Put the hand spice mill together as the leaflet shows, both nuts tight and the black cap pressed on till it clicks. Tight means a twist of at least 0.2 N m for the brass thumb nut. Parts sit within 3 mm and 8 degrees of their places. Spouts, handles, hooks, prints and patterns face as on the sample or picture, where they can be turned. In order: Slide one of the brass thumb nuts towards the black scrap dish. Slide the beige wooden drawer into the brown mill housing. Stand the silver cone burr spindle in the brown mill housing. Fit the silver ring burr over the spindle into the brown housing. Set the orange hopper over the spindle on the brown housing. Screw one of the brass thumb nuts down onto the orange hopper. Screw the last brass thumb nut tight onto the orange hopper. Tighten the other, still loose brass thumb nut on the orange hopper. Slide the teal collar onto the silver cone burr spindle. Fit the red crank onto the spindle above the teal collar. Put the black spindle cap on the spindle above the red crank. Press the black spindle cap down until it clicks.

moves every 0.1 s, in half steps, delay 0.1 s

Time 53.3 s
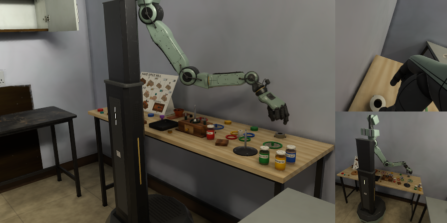C514 R643617643523596514552500414037t519518649i519595650m507552589r487549580e528561686

hold
hold
hold
hold
R507518504
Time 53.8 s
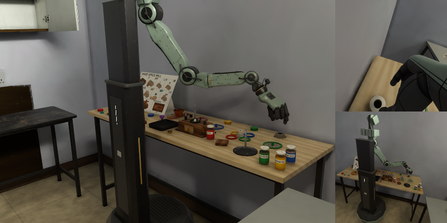C514 R642617643523596514552500414037t519518649i519595650m507552589r487549580e528561687

R511538506
R513554505499498502500
R515560505
R511552506497498501500
R503540503
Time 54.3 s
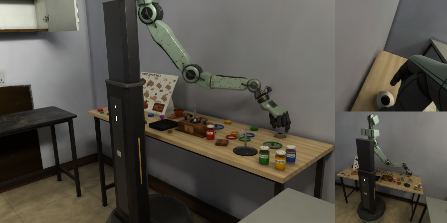C514 R646629645522597514553501415037t519518649i519595650m507552589r487549580e533558686

R499528502
R497522501
R500510500
hold
hold
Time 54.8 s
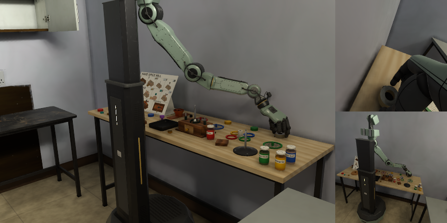C514 R646635645522597514553500415037t519518649i519595650m507552589r487549580e535556686

hold
hold
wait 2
R501500498
hold
hold
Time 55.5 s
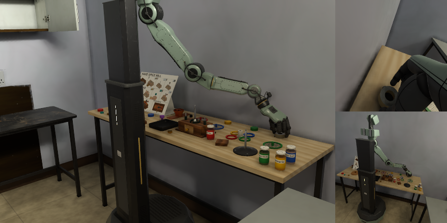C514 R646635644522597513553500415037t519518649i519595650m507552589r487549580e535556686

hold
Rt500503500i500497500
Rt500505500i500495500
hold
Rt500504500i500496500
Rt500503500i500496500
Rt500503500i500496500
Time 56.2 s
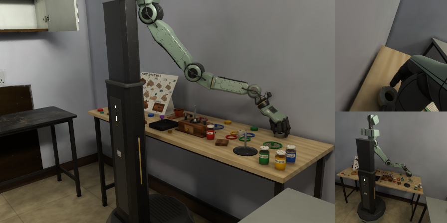C514 R646635644522597514553500415030t520522649i520590650m507552589r487549580e536556686

Rt500498500i500496500
Rt500498500i500496500
Rt500504500
Rt501515498i501488498m500500498r500500497
Rt502524495i503480495m501500496r500500496
Rt502525494i503476494
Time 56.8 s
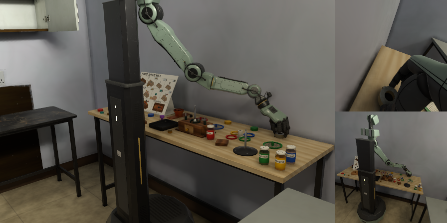C514 R646635644522597514553500415026t520524649i520586650m508552588r487549579e536556686

Rt502526494i504474493m500500496r500500497
Rm500500496r500500497
Rm500500496r500500497
Ri503475493m500500496r500501497
Rm500500496r500501497
